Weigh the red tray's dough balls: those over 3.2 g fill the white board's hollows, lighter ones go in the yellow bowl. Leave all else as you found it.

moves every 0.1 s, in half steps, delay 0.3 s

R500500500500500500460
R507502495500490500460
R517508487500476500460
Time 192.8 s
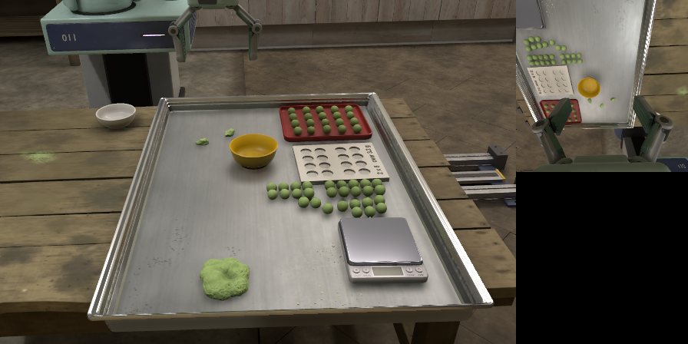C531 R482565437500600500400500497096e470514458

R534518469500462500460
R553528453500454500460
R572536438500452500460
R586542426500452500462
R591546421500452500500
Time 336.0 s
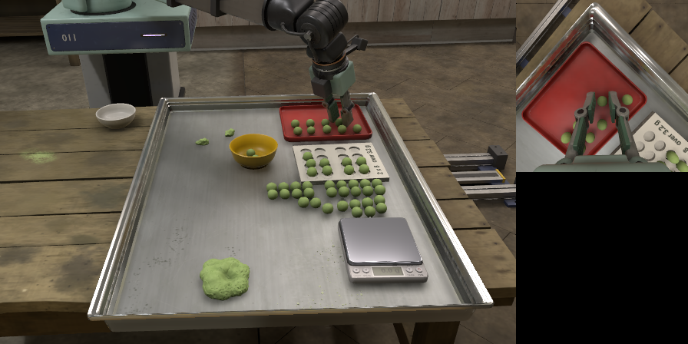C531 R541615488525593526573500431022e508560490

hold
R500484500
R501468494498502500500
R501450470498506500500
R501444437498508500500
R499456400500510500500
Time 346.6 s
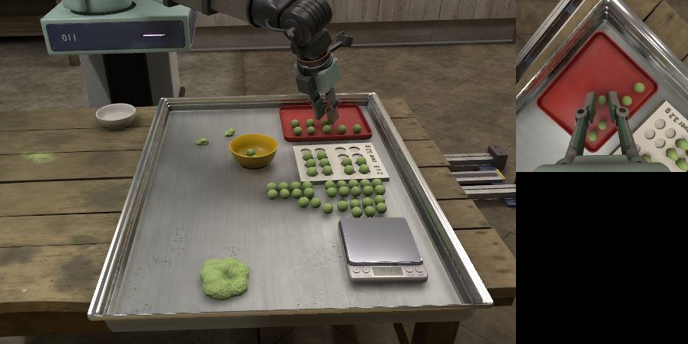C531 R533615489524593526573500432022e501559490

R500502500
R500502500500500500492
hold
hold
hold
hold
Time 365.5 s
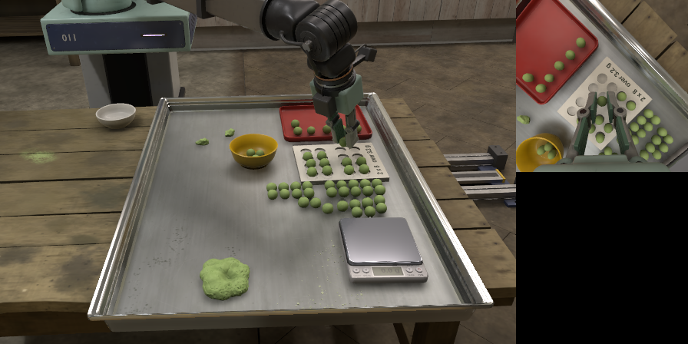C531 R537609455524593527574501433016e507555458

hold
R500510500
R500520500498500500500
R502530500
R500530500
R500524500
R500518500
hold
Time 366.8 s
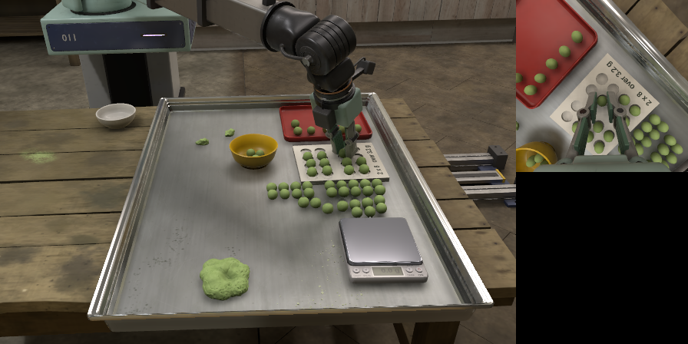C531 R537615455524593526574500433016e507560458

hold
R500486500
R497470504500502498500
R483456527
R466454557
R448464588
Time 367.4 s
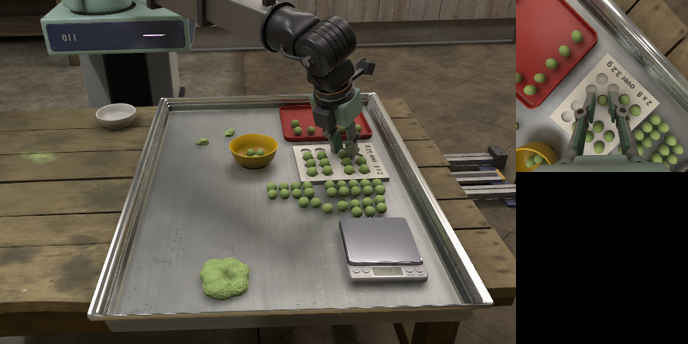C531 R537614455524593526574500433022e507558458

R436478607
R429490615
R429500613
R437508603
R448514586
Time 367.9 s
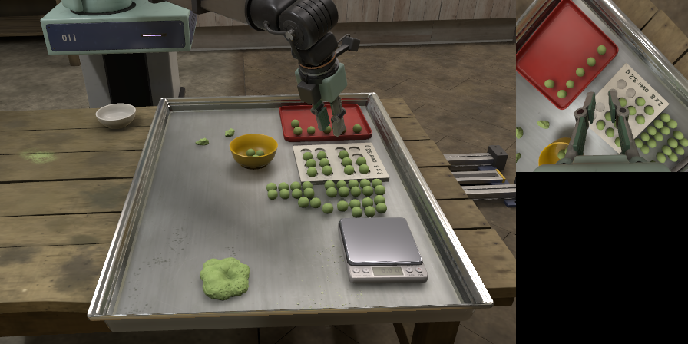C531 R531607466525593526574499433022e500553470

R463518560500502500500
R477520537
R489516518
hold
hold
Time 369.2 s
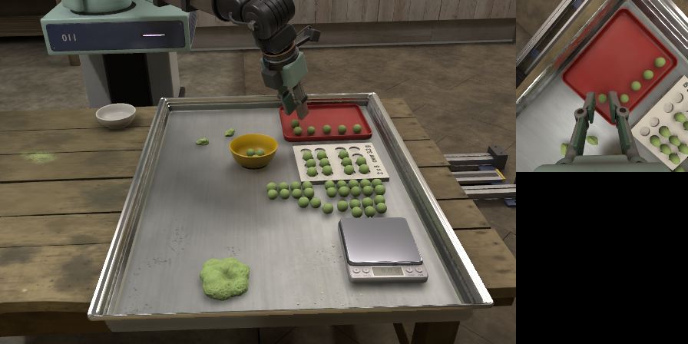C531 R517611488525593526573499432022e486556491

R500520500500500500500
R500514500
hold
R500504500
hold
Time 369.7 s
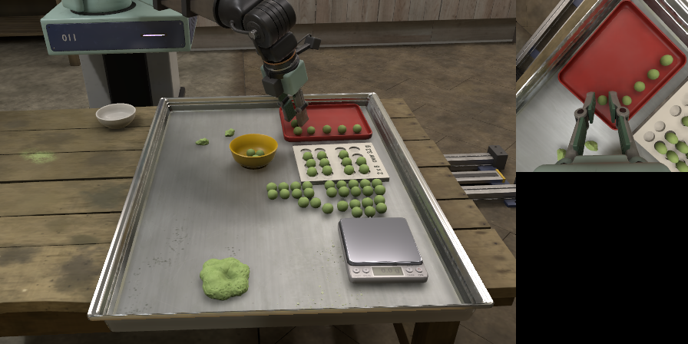C531 R517615488524593526573500432022e486559491

R500502500500500500493
hold
hold
hold
hold
hold
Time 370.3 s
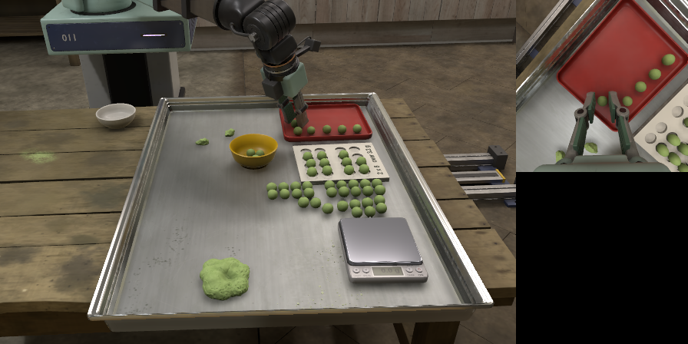C531 R517616488524593526573500432017e486560491

R500484500
R501466494
R508450469500504500500
R515446436500508500500
R526456399500512500500
R532472376500512500500
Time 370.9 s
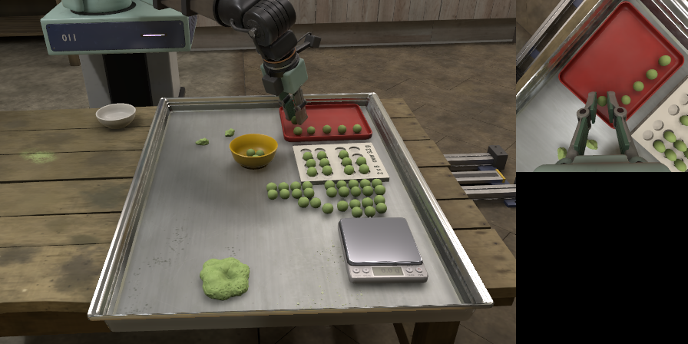C531 R518611487524593526573500431017e486557490

R535486362500512500500
R535496358500512500500
R535500358500514500500
R536500356498514500500
R534500356498514500500
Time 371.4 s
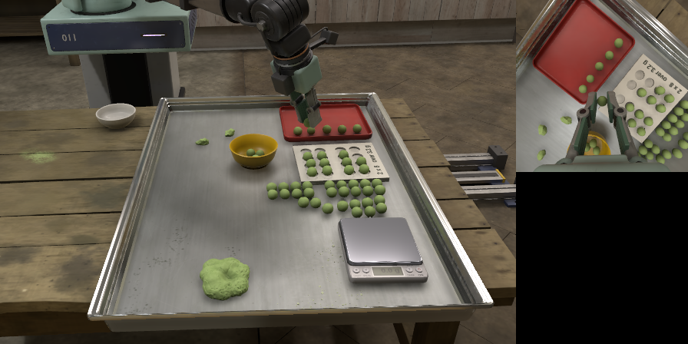C531 R523605463526593524567500426017e492552469

R534500356498514500500
R536500356500514500500
R536500356500514500500
R536500356500514500500
R534500356498514500500
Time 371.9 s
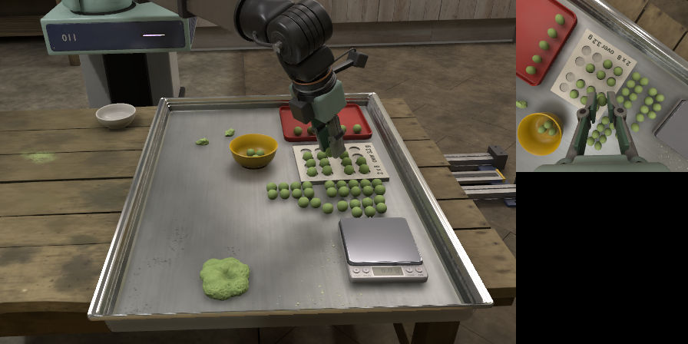C531 R530606434529593522560500420017e499552442

R533502358498514500500
R535504362498512500500
R530512377500512500500
R524520397500512500500
R516528432500510500500
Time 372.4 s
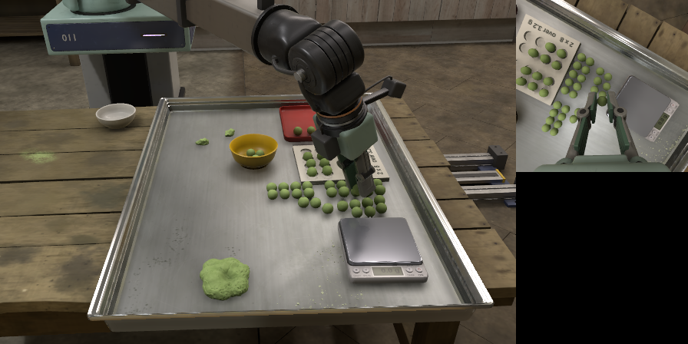C531 R537606406531593519552500415017e506552416

R509530463
R505524485
R501514494498500500505
R500506498
hold
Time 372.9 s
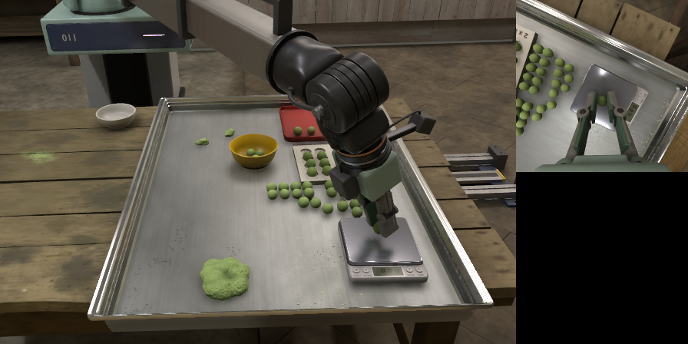C531 R540610392532593517547501412017e509556404

R500502500500500500500
hold
R500500500
hold
hold
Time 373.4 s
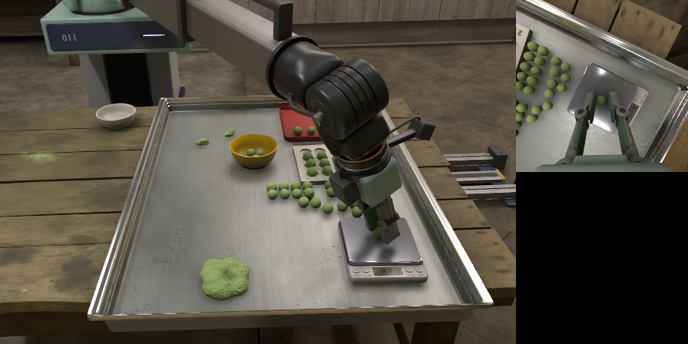C531 R541611392532593517547500412022e509557403

R500500500
R500502500
hold
hold
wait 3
R500500500500502500493
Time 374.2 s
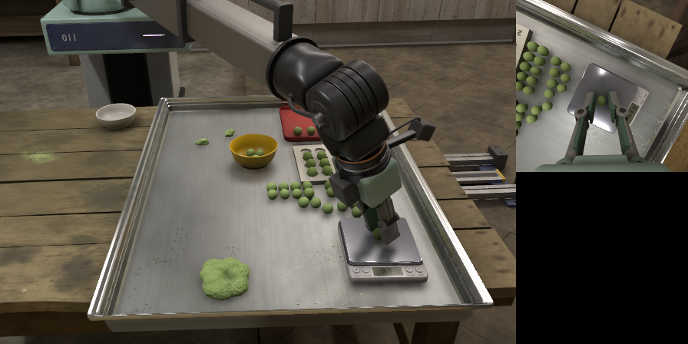C531 R541612392532593517547500412022e509557403

hold
hold
hold
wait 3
R499486504
R500474512500498500500
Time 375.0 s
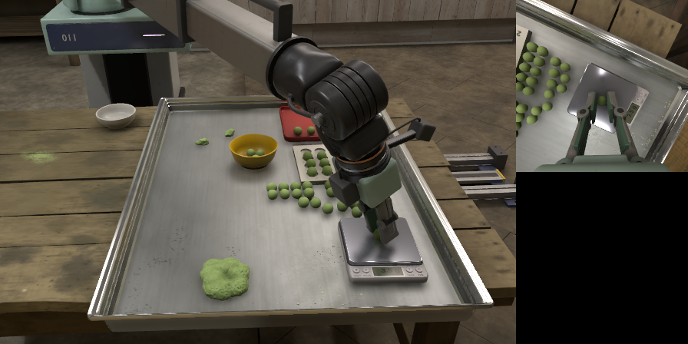C531 R541612392532593516546500411017e509557403

R503466541500494500500
R505468576500488500500
R507478609500484500500
R508486629500482500500
R506494637500482500500
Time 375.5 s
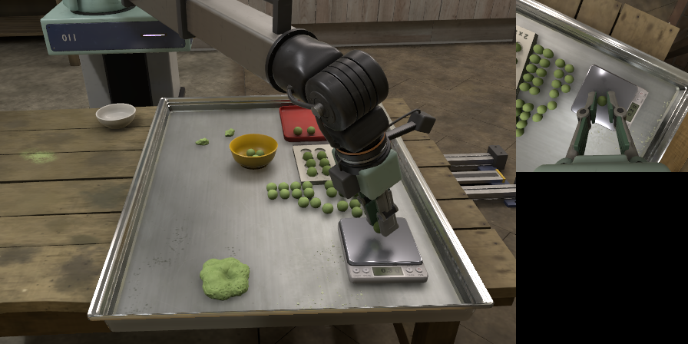C531 R541608395532593517548500412017e510553408

R507498641500482500500
R507500641502482500500
R507500641502482500500
R506500637502482500500
R507502633500482500500
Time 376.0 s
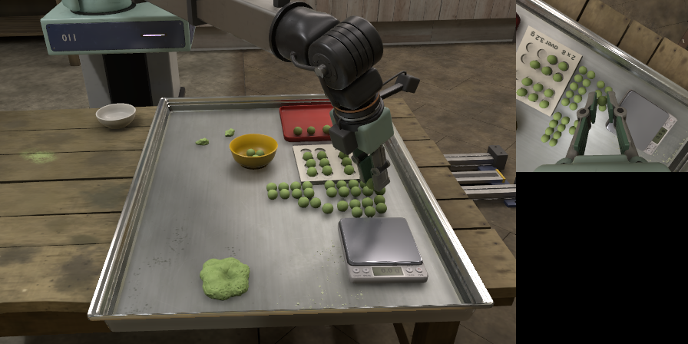C531 R542606418529593520557500418017e511552427

R505508619500482500500
R507512601500482500500
R504516570500482500500
R502518545502484500500
R500514522502488500500
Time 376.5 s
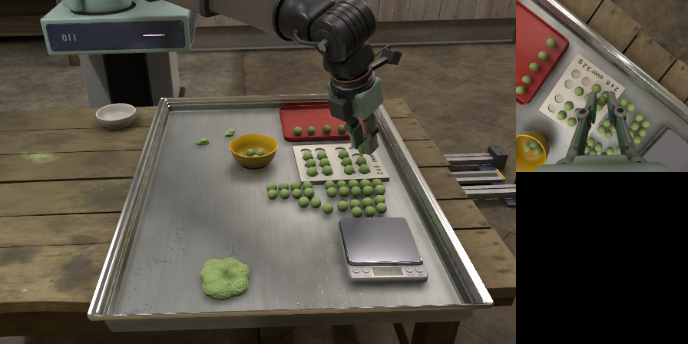C531 R544606447526593524568500426017e512553454

hold
hold
hold
hold
hold
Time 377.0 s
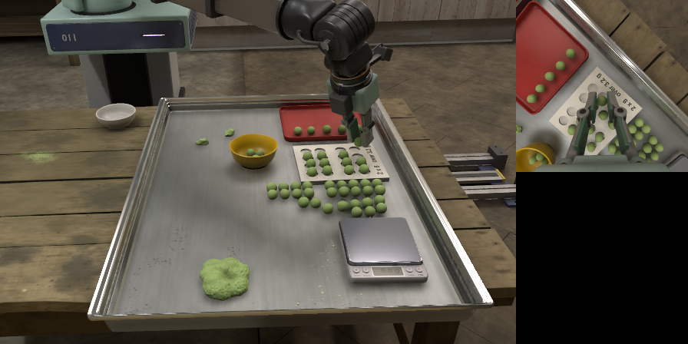C531 R544609455524593527574500432017e514555458

hold
R500510500
R500522500
R500530500
R500530500
R500524498
R500518498498500500500
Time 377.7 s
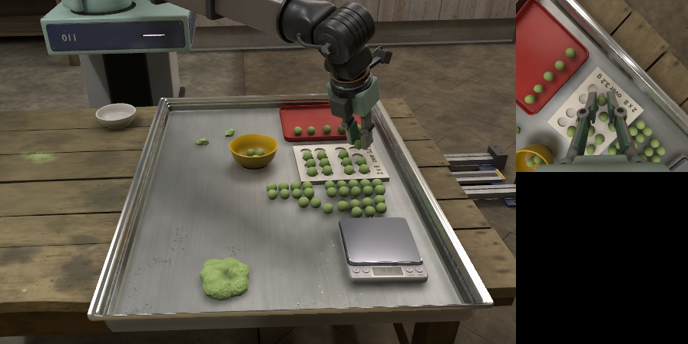C531 R544611455524593527574501433017e514557458

hold
R500504500500500500505
R500502502500500500500
hold
hold
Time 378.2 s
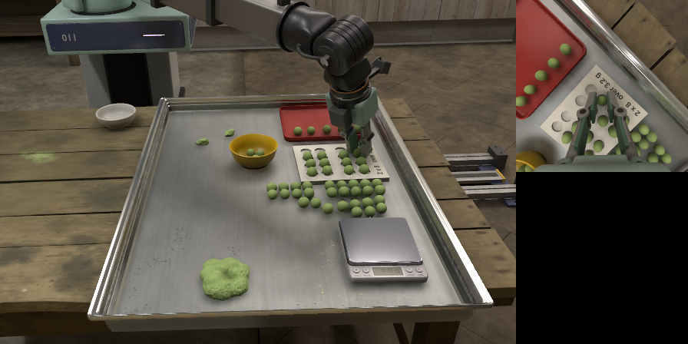C531 R544615455524593526574500433017e514560458

R500500500
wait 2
R500486500
R501472504
R505456529
R510452561
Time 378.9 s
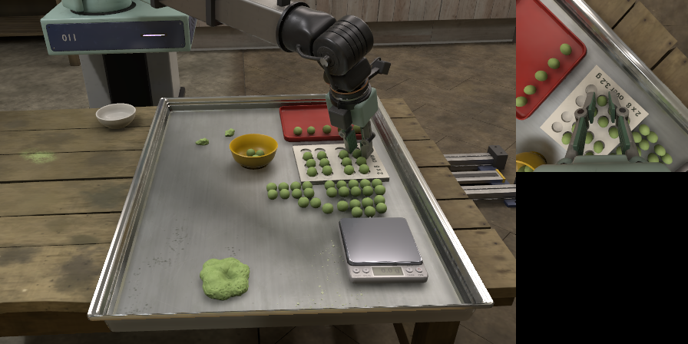C531 R544615455524593526574500433022e514560458

R514464594
R517480613500502500500
R517498611
R515510596
R511518567
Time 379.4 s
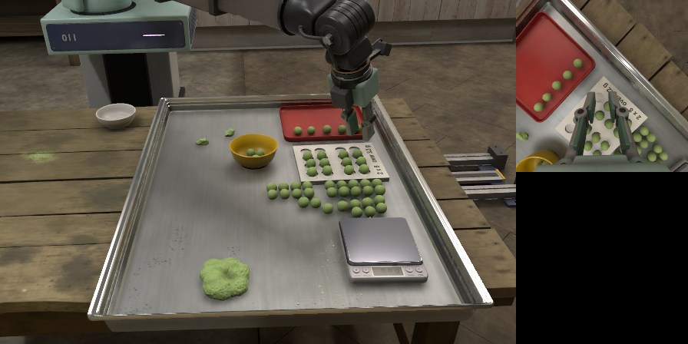C531 R546608463524593526574500433022e514554465

R507522542500502498500
R503516519
hold
hold
hold
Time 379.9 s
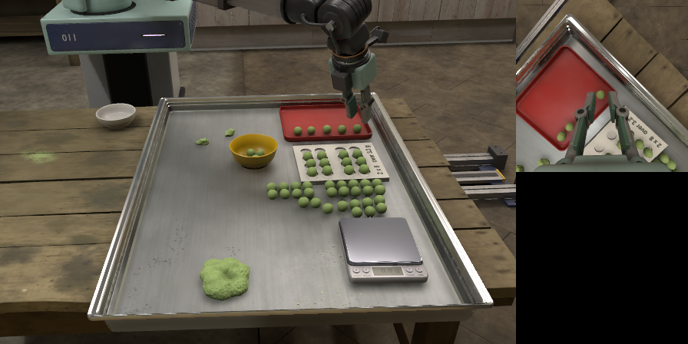C531 R548610481524593526573500432022e515556482

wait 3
R500510500
R502518502502500502500
R502524502
R502524500
R500520500
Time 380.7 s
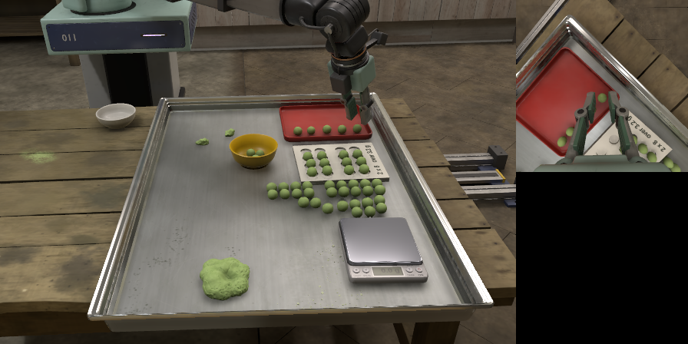C531 R548611481525593526573499432022e515557482

R500514500
R500508500
hold
hold
R500500500500500500493
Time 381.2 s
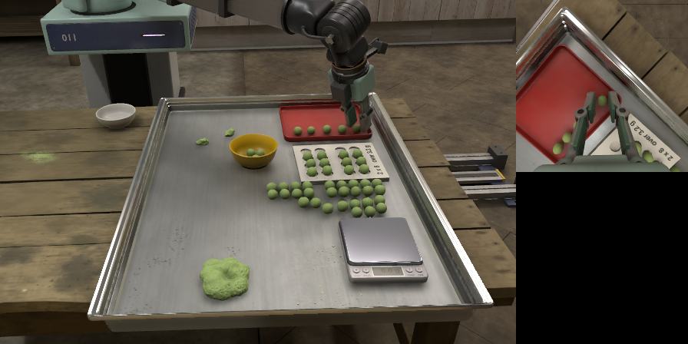C531 R549615481524593527573501432022e516560482

hold
hold
hold
hold
hold
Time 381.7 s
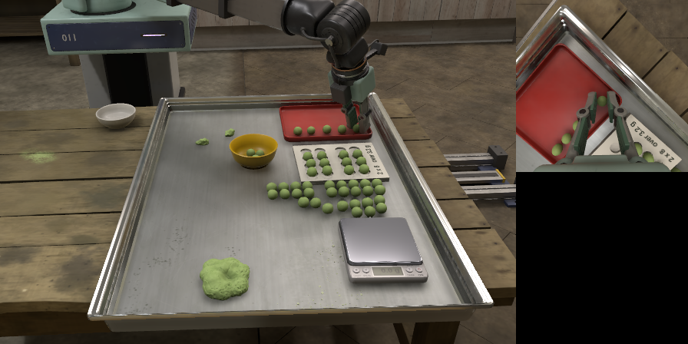C531 R549615481524593526573501432017e516560482

R500484500
R499466494
R498450465498504498500
R494446430498508498500
R491458393500512500500
R489474368500514500500
R489488356500514500500
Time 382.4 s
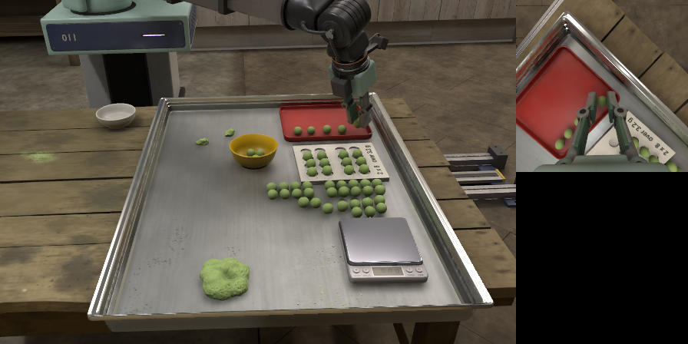C531 R549610479525593526572500431017e515555479

R488496352500514500500
R486500349500516500500
R486500349500516500500
R486500349500516500500
R488500350500514500500
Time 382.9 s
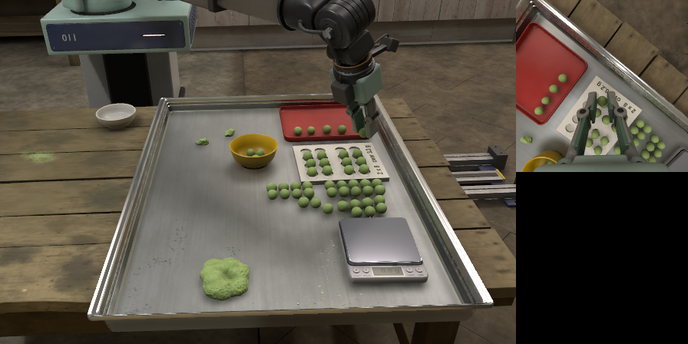C531 R546606452527593524565500424017e513552454

R486500349498514500500
R486500349498514500500
R488502350498516500500
R487504354500516500500
R489512368500516502500
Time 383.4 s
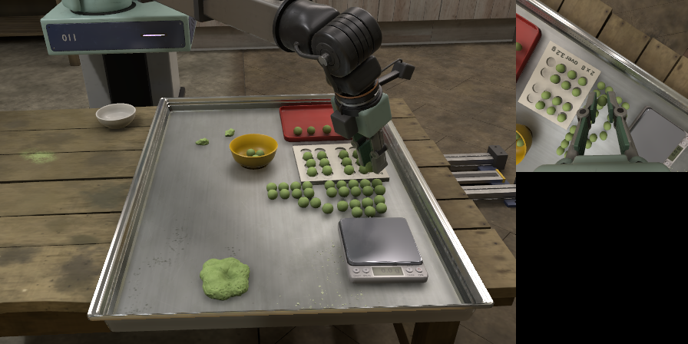C531 R543606422530593521557500418017e511552427

R491518391500514502500
R493526426
R495530459498506500500
R499526484
R499516496498502500505
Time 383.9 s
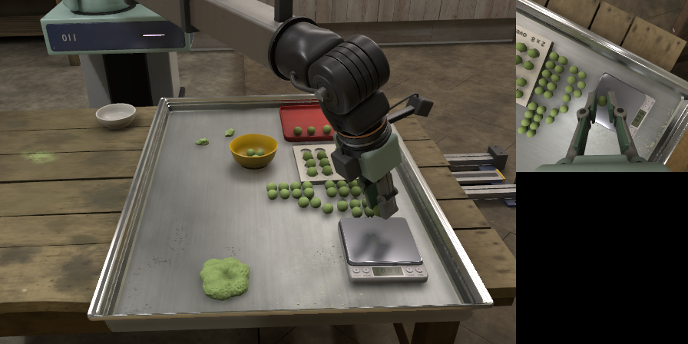C531 R541607397531593518549500413017e510553408

R500508498500500500500
hold
hold
hold
hold
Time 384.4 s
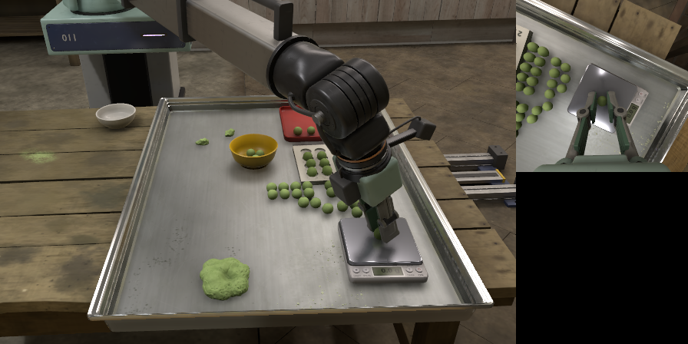C531 R541611392532593517547500412022e510557403

hold
hold
hold
hold
hold
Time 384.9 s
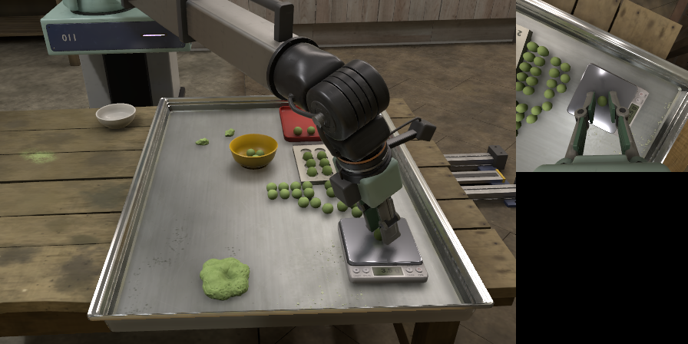C531 R541612392532593517547500412022e510557403

hold
hold
R500500502500500500493
hold
hold
R500500500
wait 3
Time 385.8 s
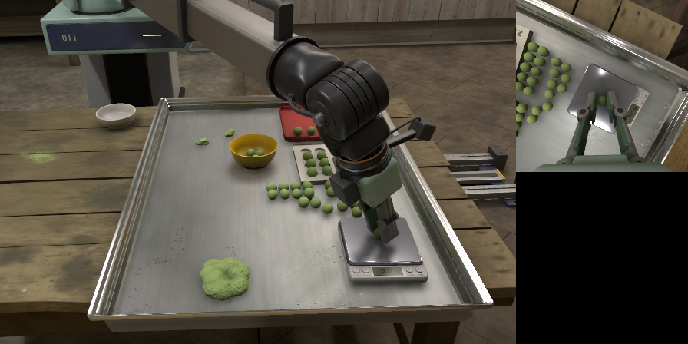C531 R541612392532593517547500412017e510557403

hold
R498488502500502500500
R496476509500500500500
R489466537500496500500
R480468570500490500500
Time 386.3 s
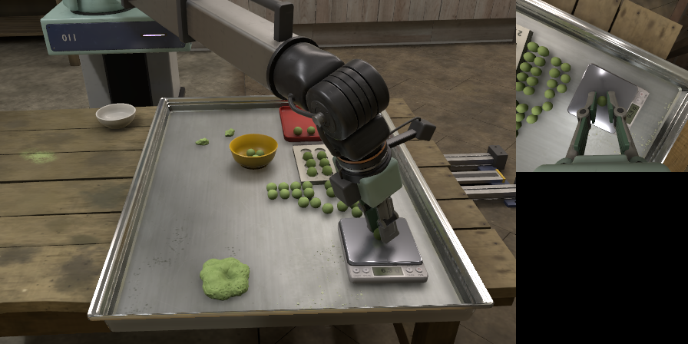C531 R541611392532593517547500412017e509557403

R470478600500488500500
R465488620500486500500
R463494628500484500500
R463498630500484500500
R461500629500484500500
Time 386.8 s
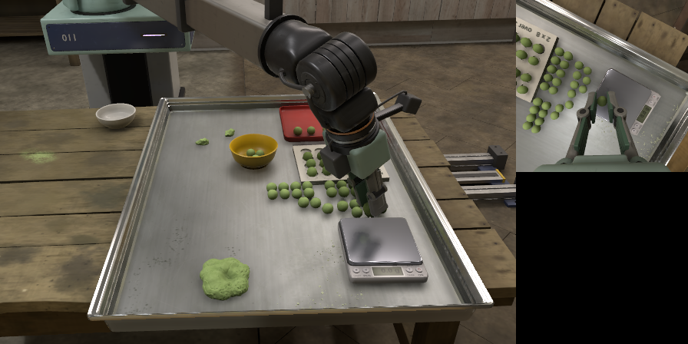C531 R537606405531593518552500414017e506552416

R461500631500484500500
R461500631500484500500
R461500631502484500500
R461502627502484500500
R464504624502484500500
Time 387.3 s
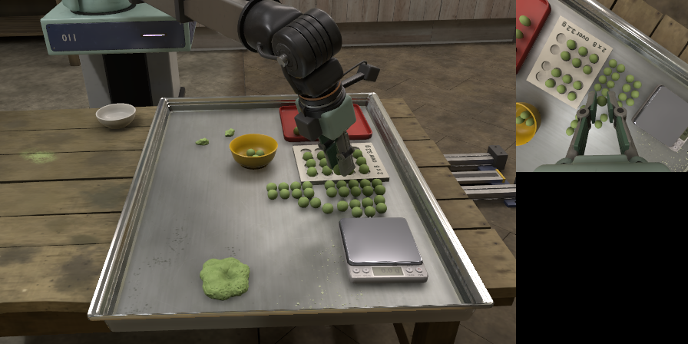C531 R530606429529593521560499420017e500552435

R468508610500484500500
R474512591500484500500
R481516564500484500500
R489518541502486500500
R495514519502490500500
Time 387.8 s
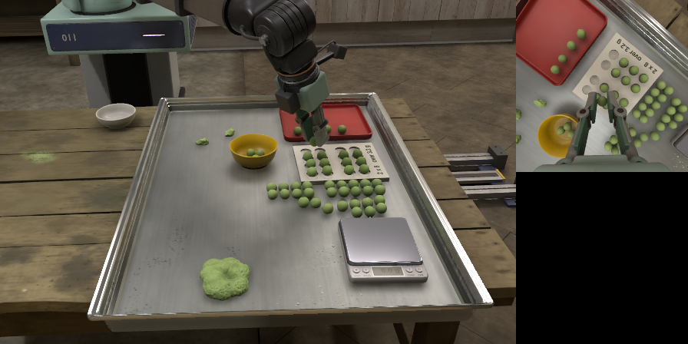C531 R522607455526593524569499428017e492553461

hold
R500502502
hold
hold
hold
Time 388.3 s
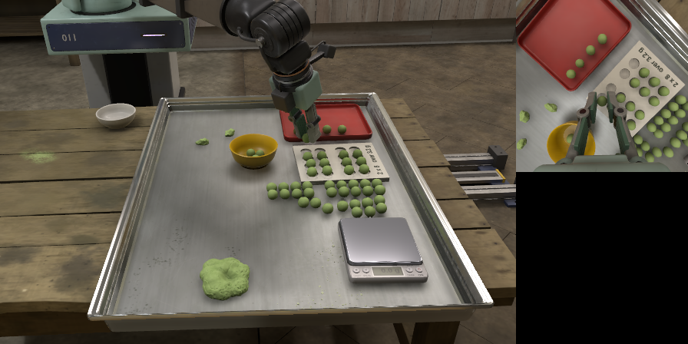C531 R521609461524593527574500433017e491555465

hold
R498510500
R500520500498500500500
R500528500
R500528500
R500524500
R500516500
R500510500
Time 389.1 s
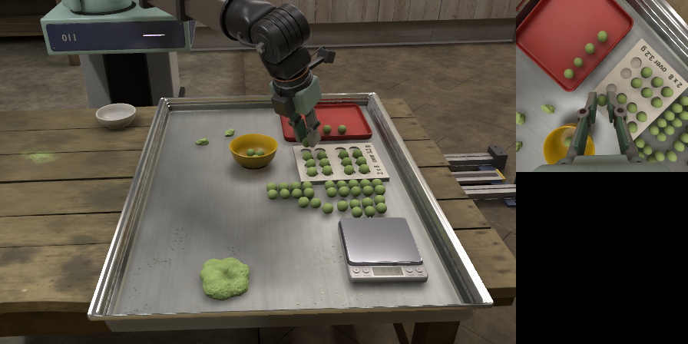C531 R521613461524593526574500433017e491558465

R500506500500500500505
hold
hold
hold
hold
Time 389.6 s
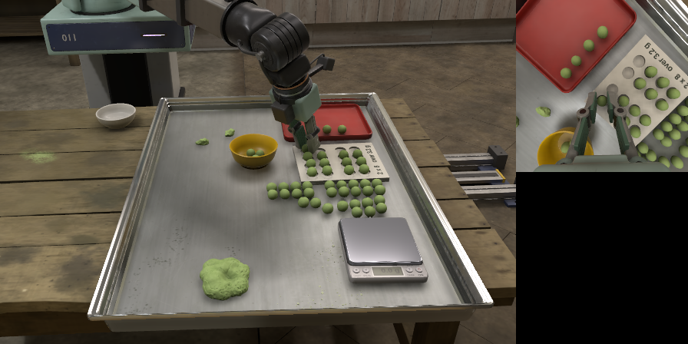C531 R521615461524593526574500433018e491560465

hold
R500484500
R503468505
R524454525
R548452549
R572466574
R584482588
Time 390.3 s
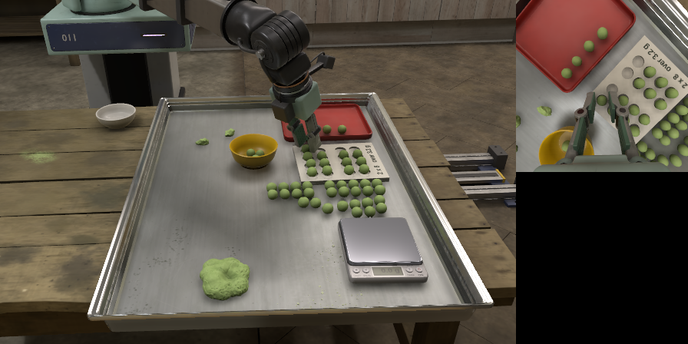C531 R521613461524593526574500433022e491558465

R582498586
R572510574502502500500
R552518552
R533522532
R515516517
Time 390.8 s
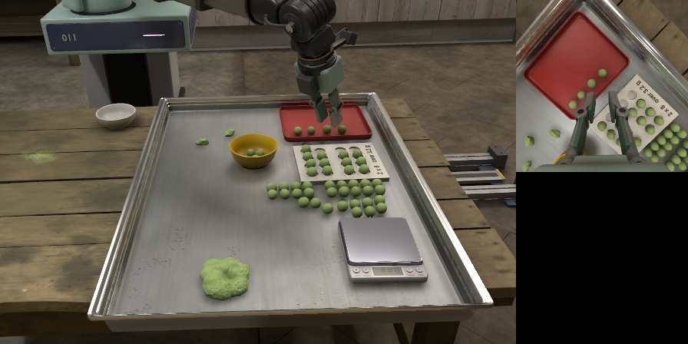C531 R534607474524594526574500433022e502553477

hold
hold
hold
hold
hold
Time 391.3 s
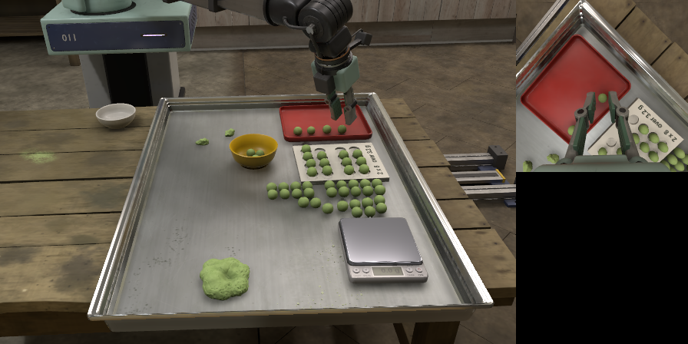C531 R541610481524593526573500432022e508556483

hold
R500502500500486500500
R500506500498472500500
R502512500498472500500
R500518500
R500522500
R500522500
R500516500
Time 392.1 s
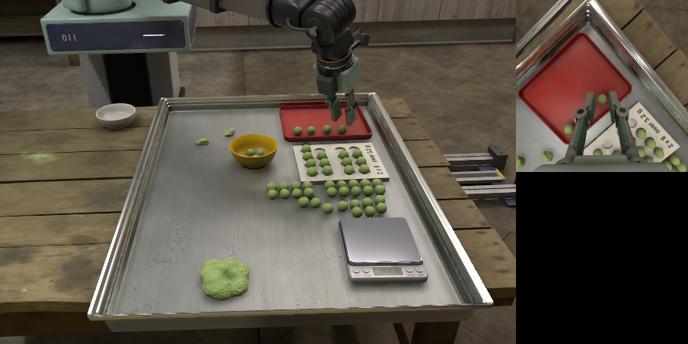C531 R541612481521593528581500441022e510557481

R500512500
hold
hold
R500502500
R500502500500500500493
